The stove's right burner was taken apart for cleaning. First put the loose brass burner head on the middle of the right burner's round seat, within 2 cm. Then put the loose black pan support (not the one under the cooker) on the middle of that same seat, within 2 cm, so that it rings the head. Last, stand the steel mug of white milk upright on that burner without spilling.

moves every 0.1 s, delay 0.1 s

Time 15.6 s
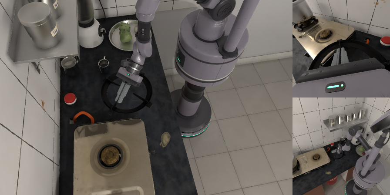C560 R468735379457559431415501553004e512617433

R491500451
R490501451501499500500
R490501451
R490500451
R490500450
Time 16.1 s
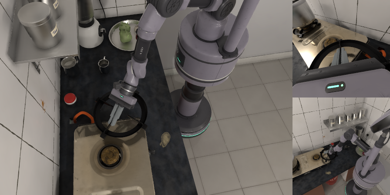C560 R462736350458559431415501553004e518623417

R490500451
R490500451
R490500453
R491500456500500501500
R492500464
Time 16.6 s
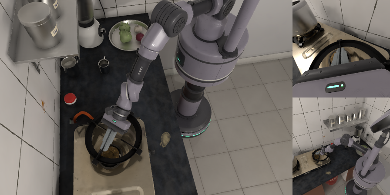C560 R457736322458559431415501553004e522635406

R494500475
R496500487
R498500495
hold
hold
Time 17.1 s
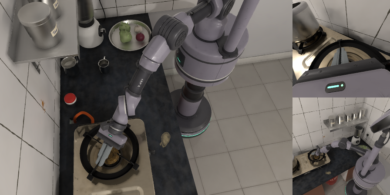C560 R454736309457558431415500553004e523644401

hold
R501500501
R500504499
R499510496
R498515494
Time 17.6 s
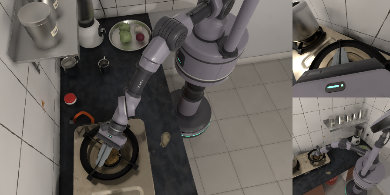C560 R454738308457559431415500553004e523645401

R499518496
R500517498501500500500
R500512500
R500507501
R500503501
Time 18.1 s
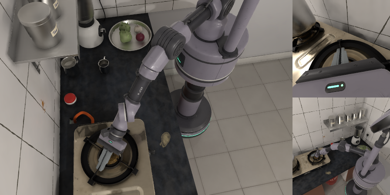C560 R453746306457559431415500552004e523655400

R501502501
hold
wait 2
R500500500500500500540
R500500500500500500540
R500499500500500500540
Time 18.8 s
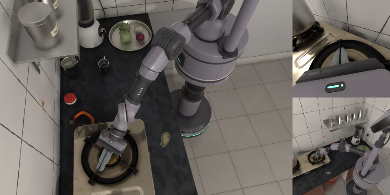C560 R453747307458559431415500553004e523656400

R500497501500500500540
R501491503500500500540
R502484507500500500540
R500476516500500500540
R497472527500501500539
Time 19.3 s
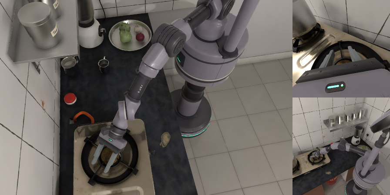C560 R454743308457559431415500553065e523650400

R492480538501502499500
R486491546501503499500
R483498549501503499500
R482501550501503499500
R482501550501503500500
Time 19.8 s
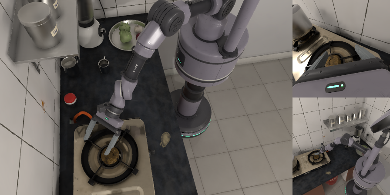C560 R448734330455559433417500556104e518633410

R482501550501504500500
R482501550501504499500
R482501550501503499500
R483502550501503500500
R482502550501504500500
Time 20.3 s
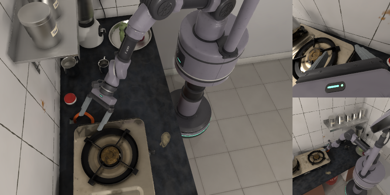C560 R438734357451560437421500561104e511628424

R482502550501504499500
R482503549500503499500
R482503549500503500500
R483504550501504500500
R483504549501504499500
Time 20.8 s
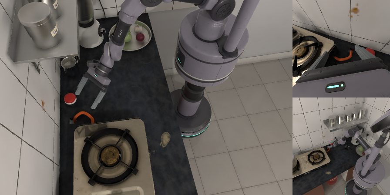C560 R428735385447561440425500566104e504626439

R482504549501504499500
R482505550501504500500
R483505549501504500500
R483504549500504500500
R483506549501503500500
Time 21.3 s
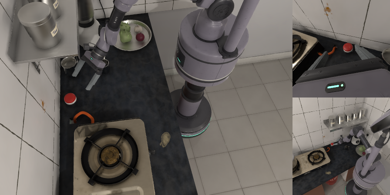C560 R419738413444562445430500571104e500628456

R482506549501503499500
R482506549500504499500
R483506550501504500500
R483505549501504500500
R483505546501504500500
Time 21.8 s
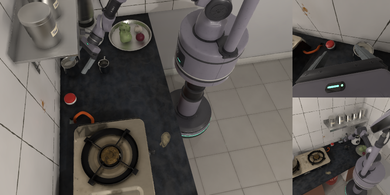C560 R409741441441563449434500575104e497635472

R485505542501504500500
R489504531
R493503520500502500500
R496501510
R498500504
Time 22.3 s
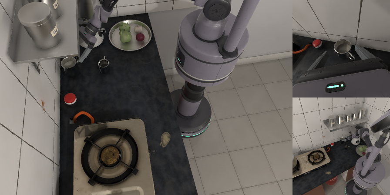C560 R402743461439563452438501579104e497642483

hold
hold
hold
R495505496
R489510491
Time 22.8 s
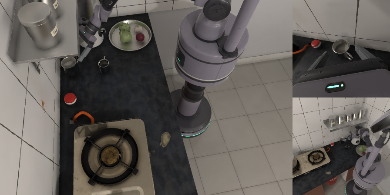C560 R401744461439563452439500579104e497642483

R483516487
R480520484501500501500
R482520485
R486518488
R490514492
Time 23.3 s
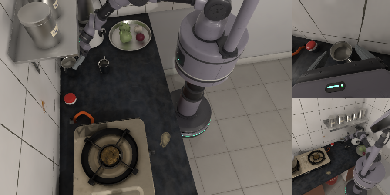C560 R392753454439563452438500578104e494657478

R493510496
R495506498
hold
R499500499
hold
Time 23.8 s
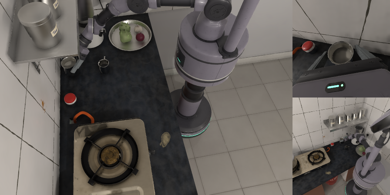C560 R390757452439563452438499579104e494665476

hold
hold
R500500500500500500460
R500500500500500500460
R500500500500500500460
R500500500500500500460
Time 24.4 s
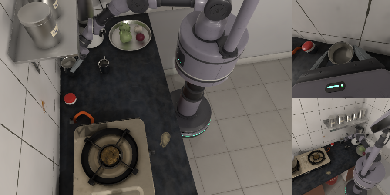C560 R390757452439563452438499579082e494665476

R500500500500500500490
R500500500500500500490
R501496499499500500490
R502489496
R504479492500499500500
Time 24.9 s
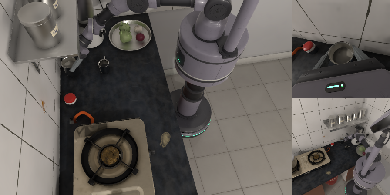C560 R390756452439563452439500579081e494664476

R507470489500498500500
R508462486500497500500
R510457483500496500500
R512456479500496499500
R513457475500497499500
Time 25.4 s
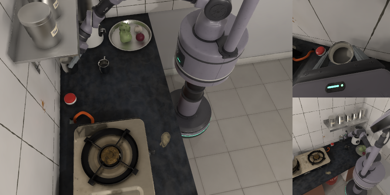C560 R394737444440563450435499576081e495645473

R515462471500497500500
R518467467500496500500
R520473463500496500500
R522479459500496500500
R523486457500495500500
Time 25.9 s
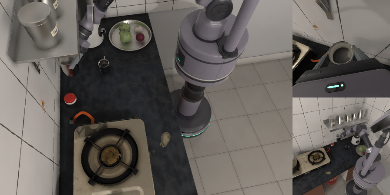C560 R404720426443563447431499573081e501625464

R524492456499495500500
R524496456499496500500
R524499456500496499500
R524499456500496499500
R524500456500497500500
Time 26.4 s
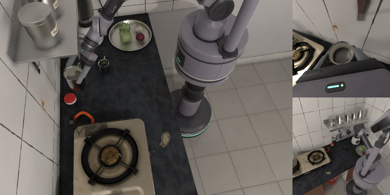C560 R417717401448563443426500567081e506617452

R524500457500497500500
R524499457499496500500
R524499457499496500500
R524500457500497500500
R525500457500497500500
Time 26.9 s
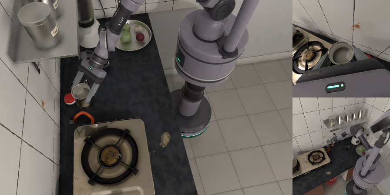C560 R430717377451563440422500563081e511614439

R524499457499497500500
R524499457500497500500
R524500457500496500500
R524500457
R524499457499497500500
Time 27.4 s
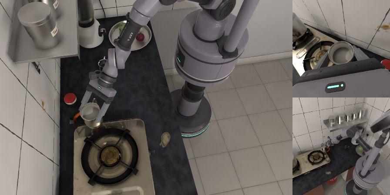C560 R443718352455563437419500558081e517615426

R524499457500496500500
R524499458500497500500
R522499460499497500500
R520499465499497500500
R515499473
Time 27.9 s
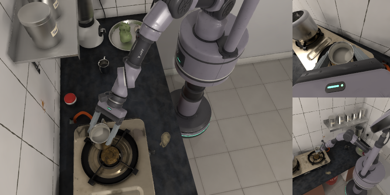C560 R456719329458563435416500554081e524618413

R510498482500499500500
R506498490
R503498496
R501499499499499501500
hold
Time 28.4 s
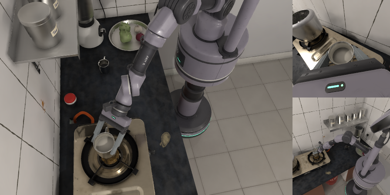C560 R460718321459563434415500552081e527621409

R500499501500500500500
hold
hold
R503504496
R505510493
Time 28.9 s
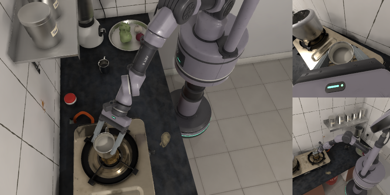C560 R460719320459563434415500552081e527622408

R504511495
R502509499
R501508501
R500508501
R500507500
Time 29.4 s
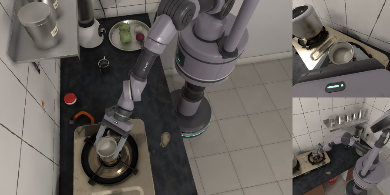C560 R461725319459563434415499552081e527625406

R500505500
R501503501
R501501501
hold
hold
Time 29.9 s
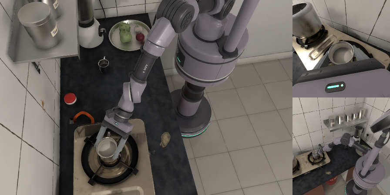C560 R461728319459563434415499552081e526627405

R500500500500500500525
hold
hold
hold
hold
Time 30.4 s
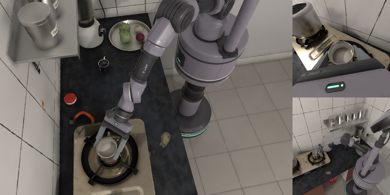C560 R461727319459563434415499552098e526627405

hold
R502498502
R504492506
R507484512
R511479519
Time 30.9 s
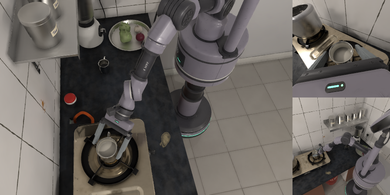C560 R462725321459563434415499552106e527625406

R515476524
R518475529
R518477530
R517481528
R514486522
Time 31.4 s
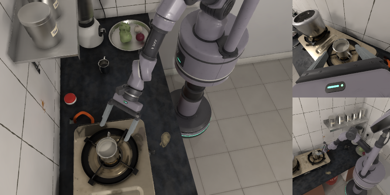C560 R471712336459562434415499552106e532608415

R510490515
R506495509
R502498504
R500499501500500499500
hold
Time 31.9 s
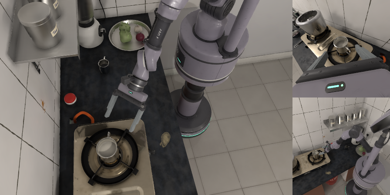C560 R475708342459563434415499552106e536600421

hold
hold
hold
hold
hold
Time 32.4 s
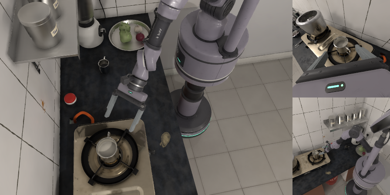C560 R475707342459563434415500552106e536600421

hold
hold
hold
hold
hold
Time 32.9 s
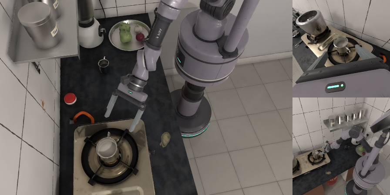C560 R475707342459563434415500552106e536600421

done
